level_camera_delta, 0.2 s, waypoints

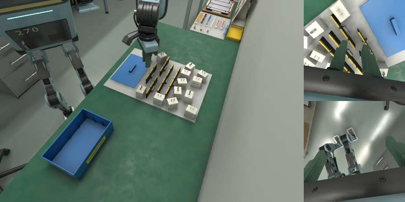R -694 425 495, 1 100 0, -97 1 -24, 110. L 4 516 578, 0 100 0, -33 0 94, 27. Base. Camera 682, 4 81 59, 100 -5 0

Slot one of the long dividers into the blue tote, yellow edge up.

R500500500 L521508506500482500500
